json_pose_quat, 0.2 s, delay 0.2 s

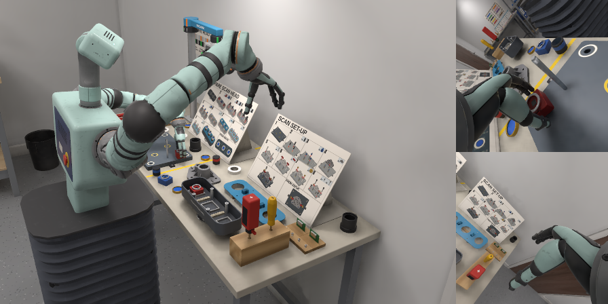R 391 -403 1323, 0 1 -100, 100 0 0, 81, tips 13 -10 103, 18 89 104, 3 90 105. L 463 330 844, 0 0 -100, 16 99 0, 60, tips 13 -3 105, 18 -75 105, 4 -76 106. Base. Camera -239 -1297 1746, 45 77 -46, 87 -50 1
{"right": {"position": [0.391, -0.403, 1.323], "rotation": [0.002, -0.707, -0.707, -0.004], "gripper": 0.081, "thumb": [0.013, -0.010, 0.103], "index": [0.018, 0.089, 0.104], "middle": [0.003, 0.090, 0.105]}, "left": {"position": [0.463, 0.330, 0.844], "rotation": [0.001, -0.079, -0.997, 0.000], "gripper": 0.060, "thumb": [0.013, -0.003, 0.105], "index": [0.018, -0.075, 0.105], "middle": [0.004, -0.076, 0.106]}, "base": [0.000, 0.000, 0.000]}

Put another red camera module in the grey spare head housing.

{"left": {"gripper": 0.049, "thumb": [0.013, -0.008, 0.105], "index": [0.018, -0.067, 0.105], "middle": [0.004, -0.068, 0.106]}}
